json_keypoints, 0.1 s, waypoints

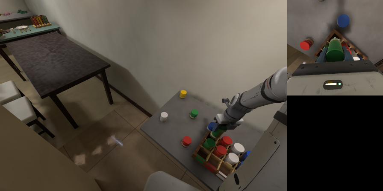R 492 -51 155, 0 0 -100, 45 -89 0, 48. Base. Camera -3 185 773, 64 30 -71, 42 -91 0
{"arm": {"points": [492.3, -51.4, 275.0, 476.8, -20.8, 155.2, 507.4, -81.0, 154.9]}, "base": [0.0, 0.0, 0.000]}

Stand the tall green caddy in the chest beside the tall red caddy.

{"arm": {"points": [491.7, -50.4, 235.1, 478.5, -23.2, 115.2, 505.5, -76.4, 115.1]}, "base": [0.9, 0.0, 0.000]}
